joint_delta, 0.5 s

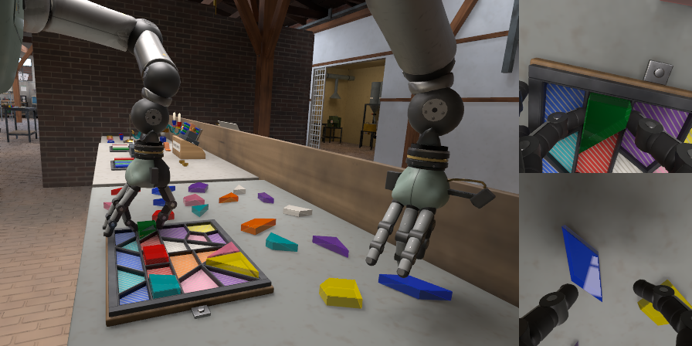R joints 90 26 -116 53 -71 16 -74, 653 -306 74, -4 -1 -100, -97 -23 4, 52, tips 0 -36 145, 23 102 129, 0 34 147, -23 102 129. L joints 89 28 -120 126 -65 -15 4, 335 120 37, -4 -1 -100, 100 -2 -4, 34, tips 0 27 144, 23 -77 145, 0 -24 146, -23 -81 144. Torso joints 850. Base. Camera 155 -595 298, 54 82 -19, 84 -54 5

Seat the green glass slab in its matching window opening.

R500500500499500500500501t500500500i500500500m500500500r500500500 L495499498495503495497503t500502500i500500500m500499500r500500500 B500500500
